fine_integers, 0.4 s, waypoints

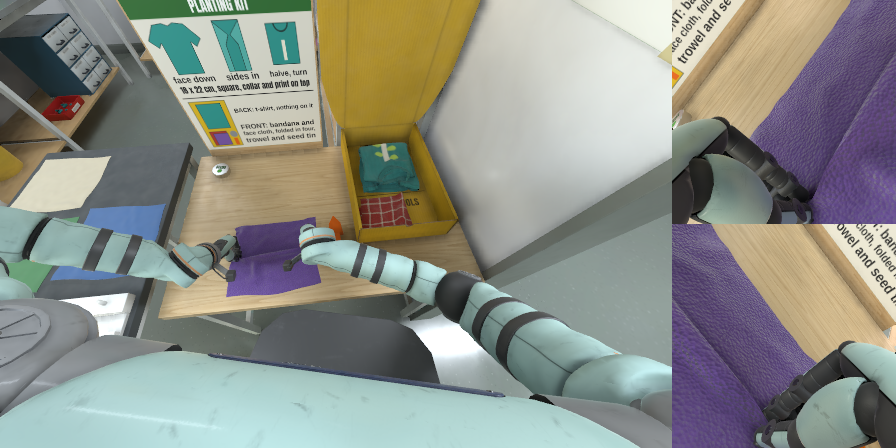R 377 124 794, -1 0 -100, 91 41 -1, 0, tips 13 31 106, 18 42 106, 3 43 106. L 321 328 793, -1 0 -100, -100 -4 1, 0, tips 12 -31 105, 17 -42 106, 4 -42 105. Base. Head 7 55. Camera 97 10 1412, 50 7 -86, 12 -99 -1
37735,12380,79363,-17009,-26324,90,0,1316,3143,10578,1829,4245,10562,326,4344,10580,32070,32767,79305,22555,-21760,-65,0,1248,-3086,10512,1719,-4241,10556,392,-4248,10535,0,0,0,1163,9675

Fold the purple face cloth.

37823,12373,79305,-16843,-26427,132,0,1338,4803,9992,1689,3307,10185,358,3842,10299,32052,32844,79335,22532,-21816,-14,0,1359,-4457,10038,1659,-3428,10244,359,-3956,10382,7,-36,-11,1163,9675
